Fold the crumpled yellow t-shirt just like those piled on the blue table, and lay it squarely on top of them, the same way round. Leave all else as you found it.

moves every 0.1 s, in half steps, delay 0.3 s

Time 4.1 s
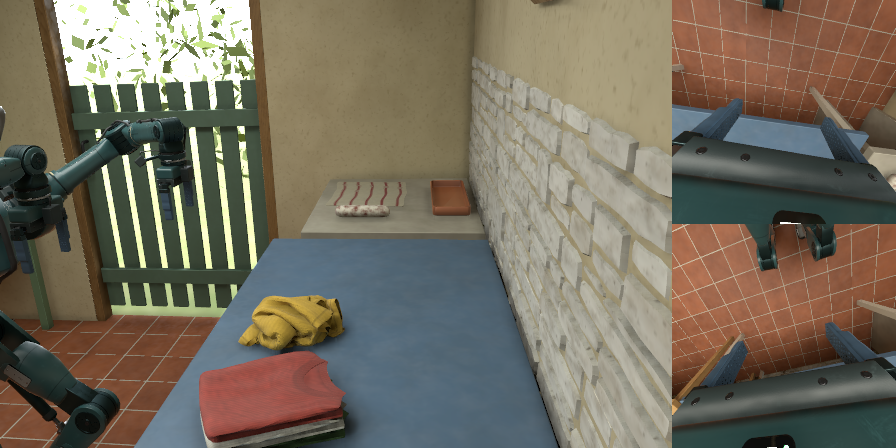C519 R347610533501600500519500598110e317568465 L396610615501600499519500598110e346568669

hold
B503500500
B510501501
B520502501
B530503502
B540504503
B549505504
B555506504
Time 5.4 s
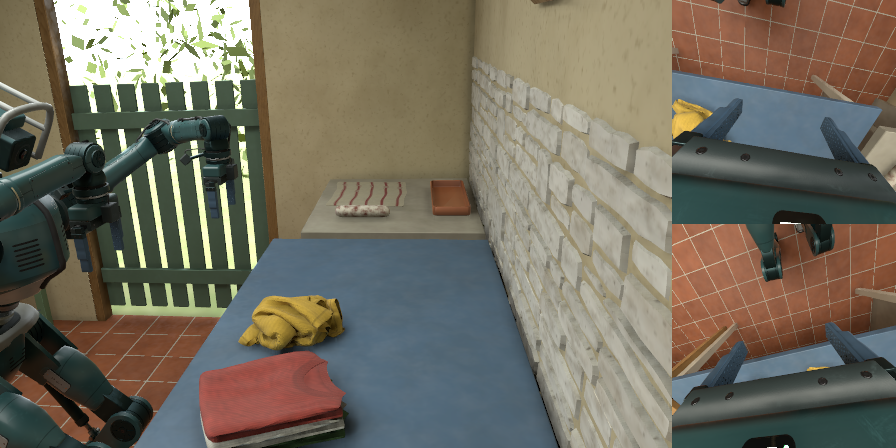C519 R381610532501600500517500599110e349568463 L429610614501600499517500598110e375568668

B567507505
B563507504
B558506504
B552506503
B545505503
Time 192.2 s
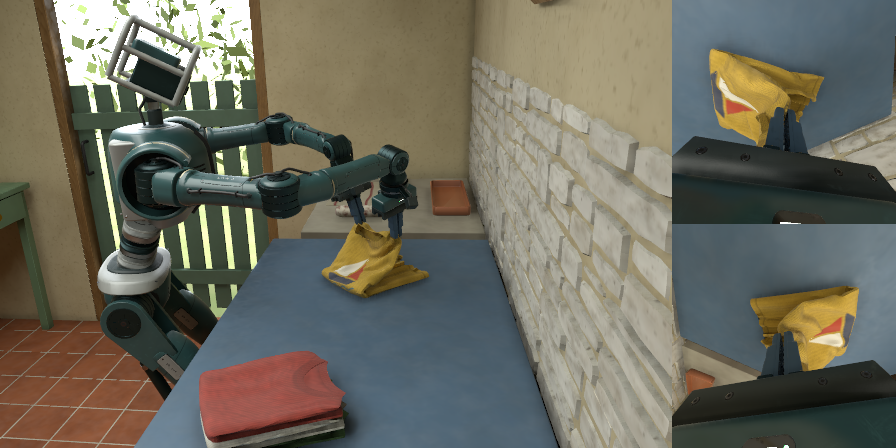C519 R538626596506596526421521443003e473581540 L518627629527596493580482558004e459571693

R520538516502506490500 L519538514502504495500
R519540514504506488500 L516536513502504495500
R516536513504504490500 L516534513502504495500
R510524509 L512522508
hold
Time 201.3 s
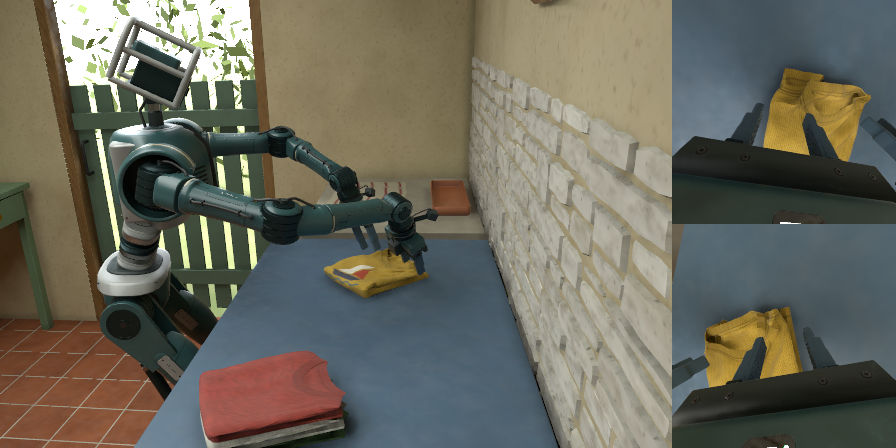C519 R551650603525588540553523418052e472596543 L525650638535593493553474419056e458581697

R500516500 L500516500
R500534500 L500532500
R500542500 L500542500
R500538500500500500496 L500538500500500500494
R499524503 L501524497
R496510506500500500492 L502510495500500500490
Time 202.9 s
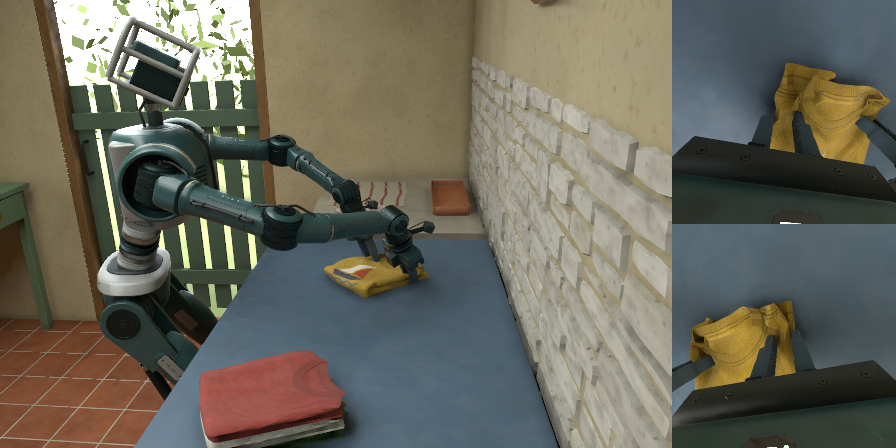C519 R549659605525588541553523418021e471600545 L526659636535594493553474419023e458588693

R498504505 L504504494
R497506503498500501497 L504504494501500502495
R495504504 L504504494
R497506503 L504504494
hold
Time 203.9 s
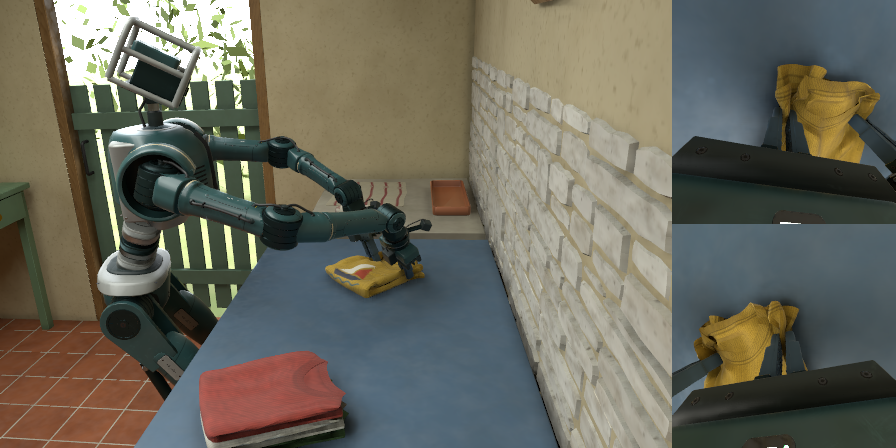C519 R547658608525588540553522418007e471600545 L528659633535594493553474419007e459588689

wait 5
R499494498 L499492498
R497482497 L497480497
R496474495 L497472497
R496470495 L497470497e500474504
R498468496 L497470499
R497468499 L497470499
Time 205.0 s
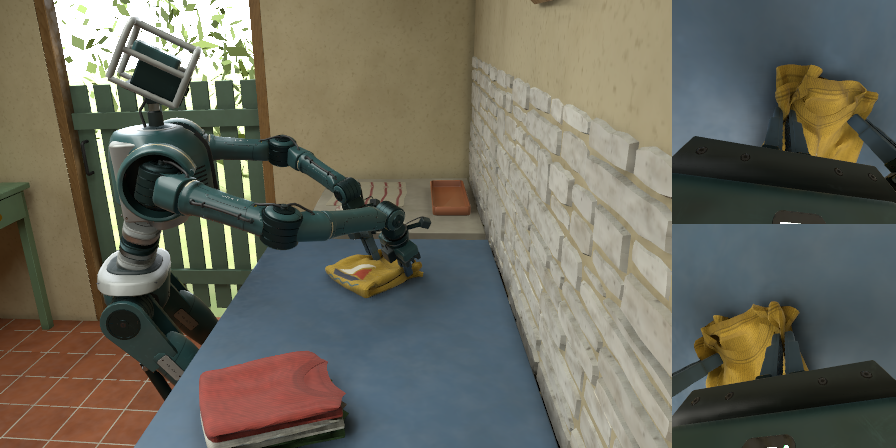C519 R547656607525588540553522418005e471599544 L528656633535593493553474419006e459587690

R497472497 L495472498
R497472497 L497472497
R499482498 L497482499
hold
hold
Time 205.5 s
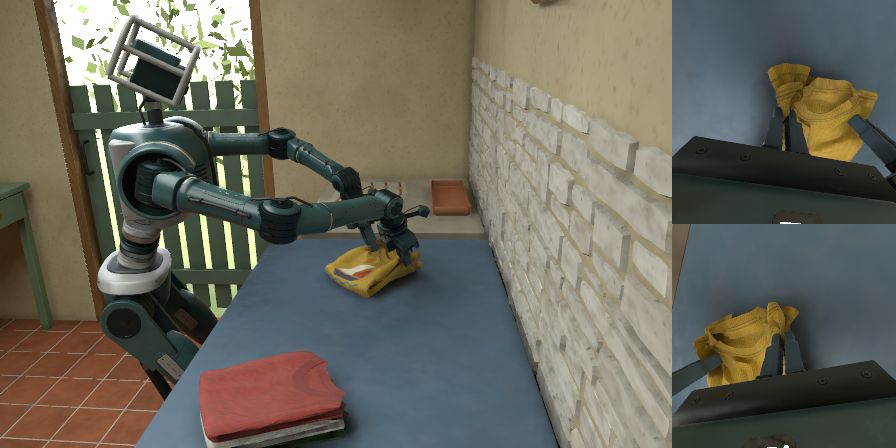C519 R546648606525588540553522418005e471595541 L527648632535593493553474419006e459582691

L502500499
hold
hold
hold
R494486496502494499500 L494486496504502494500
R488470492505488496500 L488470492509502490500
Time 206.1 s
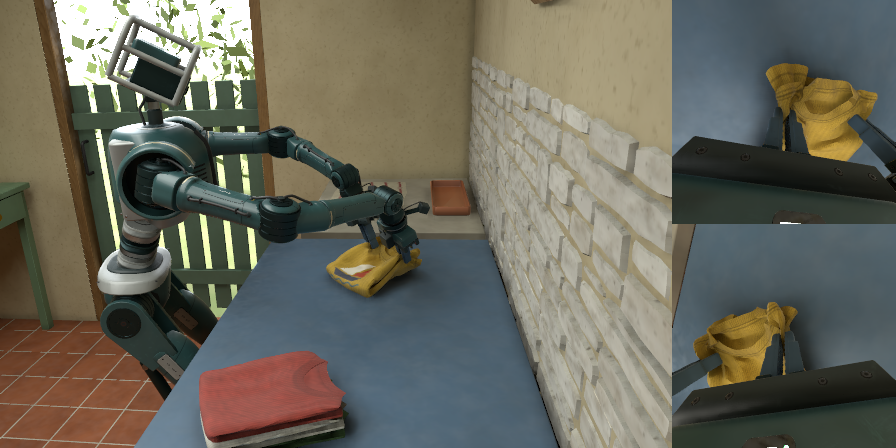C519 R546647606525588540553522418005e471594540 L527647632535594493553474419006e459581692

R486460488506484493500 L485460491510502487500
R486462488506484493500 L485462491511500489500
R486466488506484493500 L489464494511500489500
R485464489506486493500 L487464490510502487500
R481464486507490495500 L481466486508502488500
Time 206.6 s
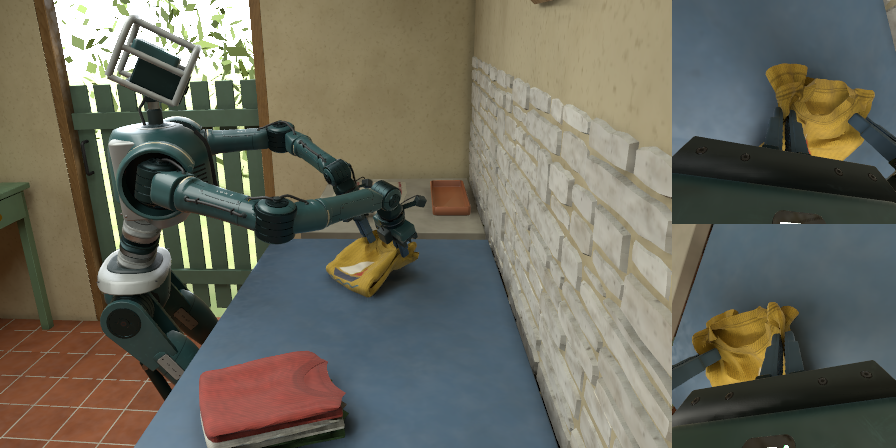C519 R544641605525586545561522424005e469593536 L524641631541591497550475417006e459577692

R478466483507496495500 L476466484506502489500
R475468482507498495500 L473466483506502489500e496466495
R475468482507498497500 L473466483506502489500
R475468482507498497500 L475468482506502489500
R475468482507498495500 L476470484504502490500
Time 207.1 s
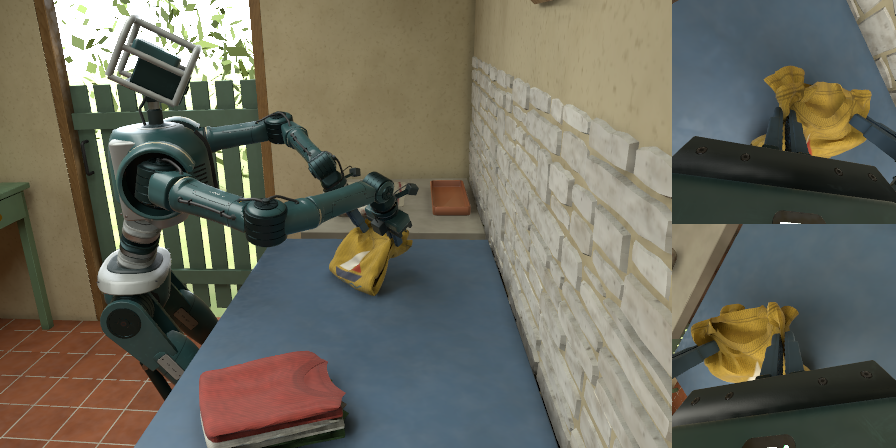C519 R539632601525582551568523430005e465591528 L520632628550586503547476415006e459569691

R473472481507498495500 L473472483504502490500
R472474479506496498500 L473474481504502490500
R472476479506496498500 L471476477504502490500
R472476479506498498500 L472476479504502490500
R470478480506498498500 L470476480504502490500
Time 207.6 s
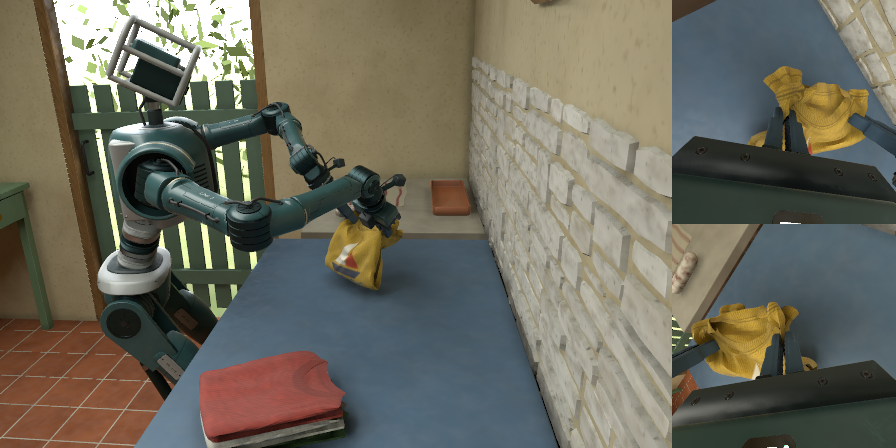C519 R532624597528578556570524432005e459590518 L513624623559581506543475413006e458562689

R473476481507498497500 L471476482504502490500
R478472483507498495500 L476472484505502491500
R481468486505500496500 L482468488504502494500
R482464488505500496500 L485464489502504495500e492472490
R482464488505500496500 L485464489502504495500
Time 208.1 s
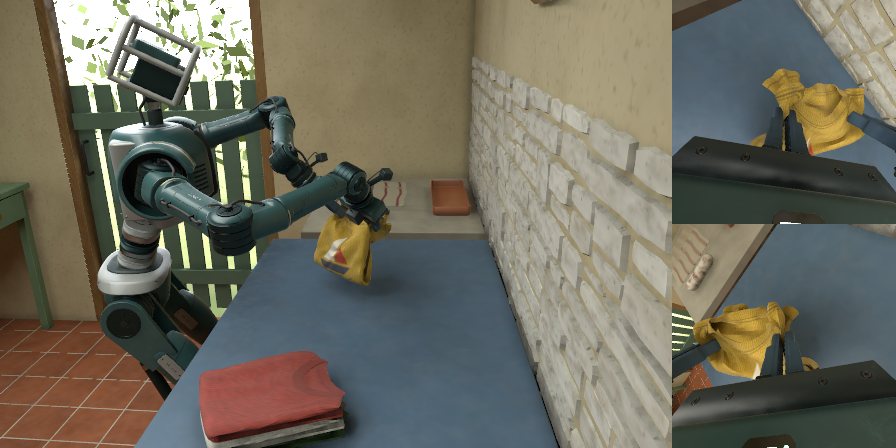C519 R525618591529574561572525435005e452588510 L505618618567574508539474412006e457557685

R482464488505498496500 L485464489504502494500
R483464490505500496500 L484466492504502494500
R482466503503504497500 L485468506500506496500
R479470517502506499500 L487470521499510498500
R478472525501508502500 L487470531500512500500
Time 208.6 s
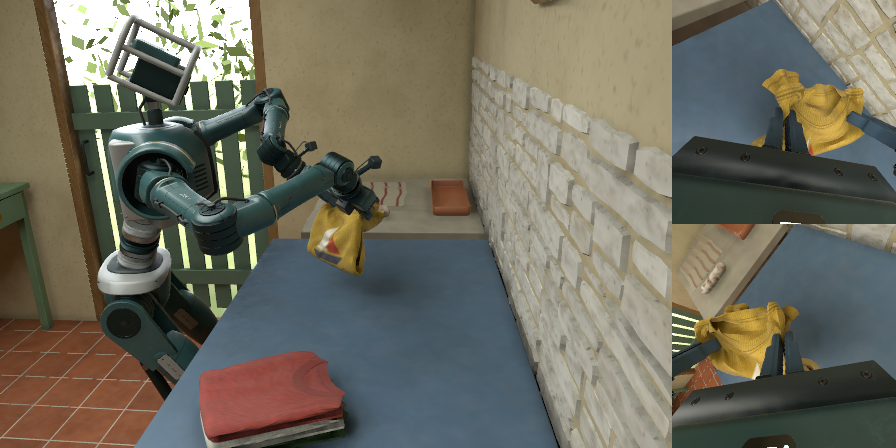C519 R519608587532569564573525436005e446586505 L500608615571569509536475410006e455551682

R478472525501508502500 L487472531500510500500
R477470523500508500500e502480499 L486470530500510500500
R478470525500508500500e505480502 L486470530500510500500
R478470525500508500500e505486502 L486470530500510500500
R476472525501508502500e509492507 L488472529500510500500
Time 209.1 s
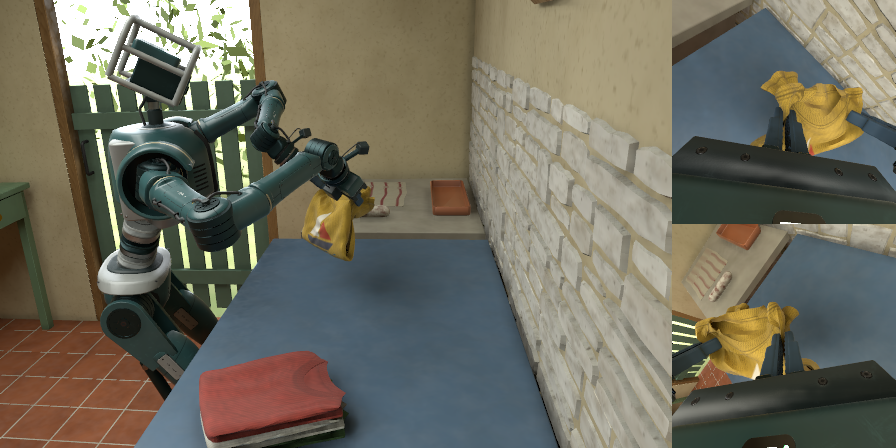C519 R514600591536569563569526432005e445583504 L497601620573568503528475408006e452546691

R476478525503508501500 L486480530500510500500
R475490528501508502500 L483490533498510501500
R474494531500508500500 L482494536498510501500
R475492532500506500500 L482492536500510500500
R474492531501506502500 L482492534500510500500
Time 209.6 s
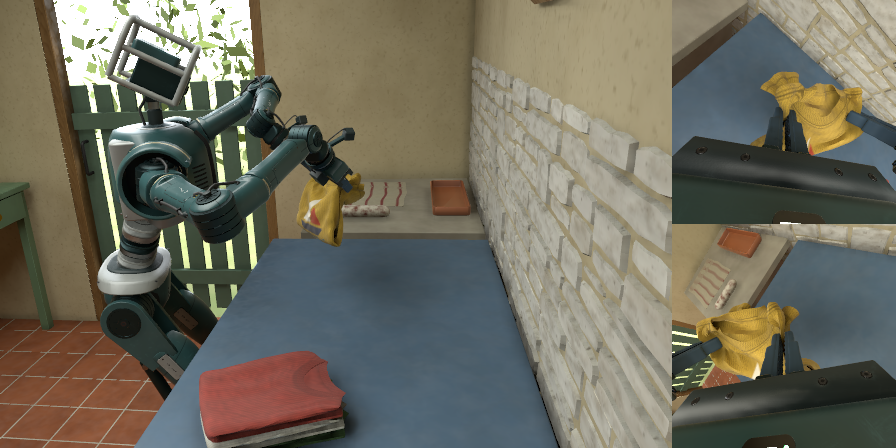C519 R508593598541568560563526427005e446580505 L493593628573568497520474405006e448543703

R474492531501508502500 L483492533498510501500
R474494531501508502500 L484492535498508501500
R472494531501508502500 L484494535500508500500
R473494529501508502500 L482494534500510500500e467502544
R475494528500508500500 L483494531500510500500
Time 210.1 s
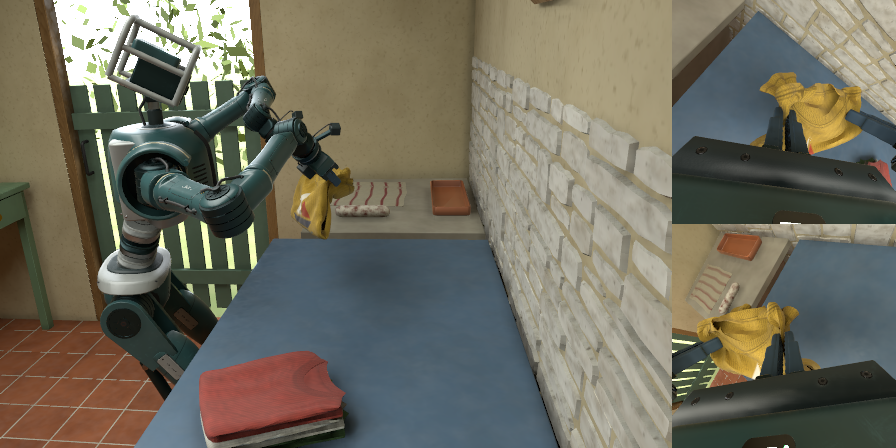C519 R500591607545568557557527423005e450578508 L488591638572569488511473404005e442544717

R484496518 L489496520
R494498507
R502500499501500502500
hold
hold
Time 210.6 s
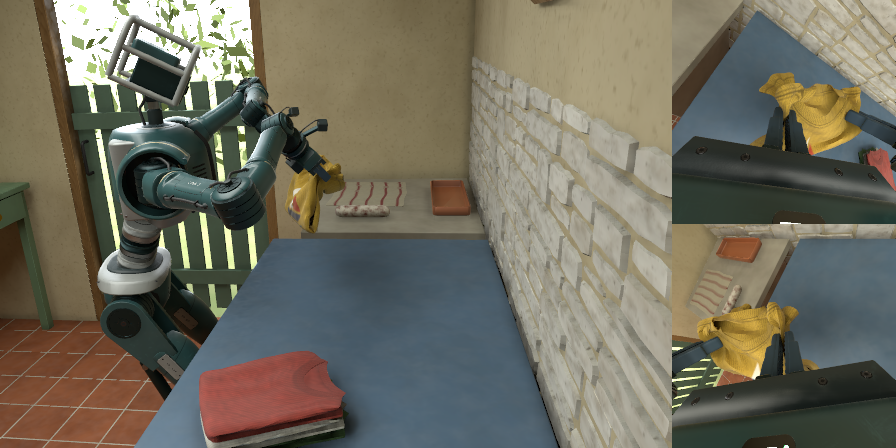C519 R495590613548569555553527420005e455576513 L484590645571569484505472404005e434545728

hold
hold
hold
hold
hold
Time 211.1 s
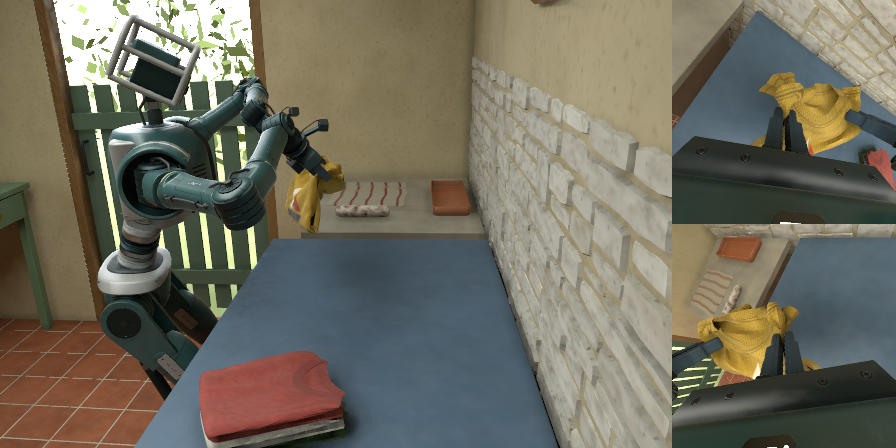C519 R495590613547569555553528420005e455576513 L484590645571569484505473404005e434545727

hold
hold
hold
hold
hold
hold
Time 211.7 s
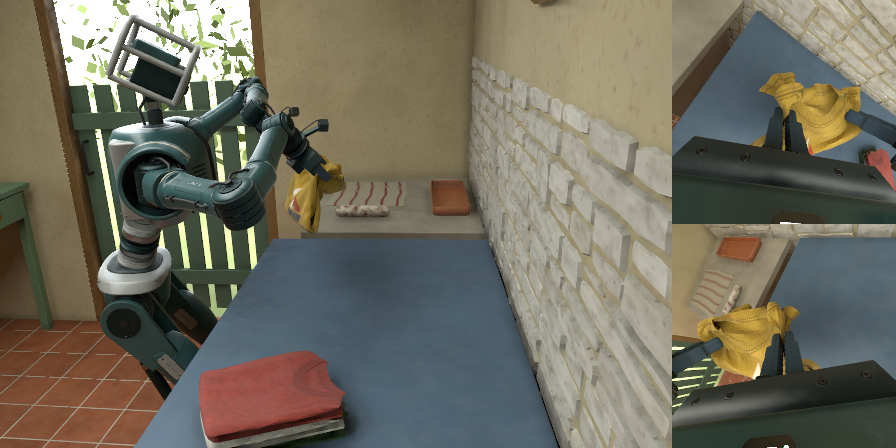C519 R495590613547569555553528420005e455576513 L484590645571569484505473404005e434545727

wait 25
B499499500
B499498500
B498496500
B497494500
B496491500
B496489500
R499500498 B495487500
